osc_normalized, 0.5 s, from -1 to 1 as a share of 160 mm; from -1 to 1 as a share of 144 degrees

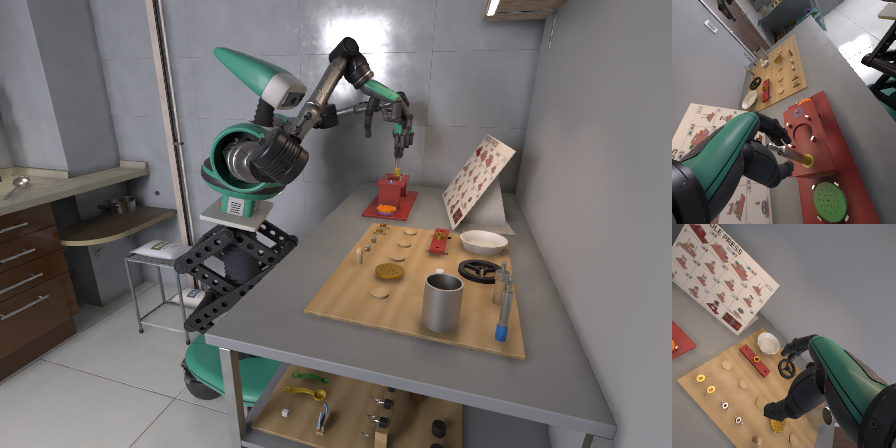R 471 -238 329, 5 0 -100, 100 0 5, 79, tips 15 0 124, 24 93 126, 7 94 125, -10 40 66, -21 39 60. L 559 234 191, 1 -1 -100, 0 100 -1, 24, tips 11 -28 123, 23 -68 125, 6 -67 124, -10 -41 59, -22 -39 54. Base. Camera 387 -1265 447, -4 94 -35, 100 5 0

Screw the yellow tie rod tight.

[0.000, 0.000, 0.000, 0.000, 0.000, 0.000, -0.65, 0.000, 0.000, 0.000, 0.000, 0.000, 0.000, 0.000, 0.000, 0.000, 0.000, 0.000, 0.000, 0.000, 0.000, 0.000, 0.001, 0.000, 0.004, -0.008, 0.033, 0.131, 0.43, 0.014, 0.004, 0.000, 0.000, 0.006, 0.000, 0.000, 0.026, 0.004, 0.000, -0.001, 0.027, -0.003, -0.001, 0.016, 0.000, 0.000, 0.000]
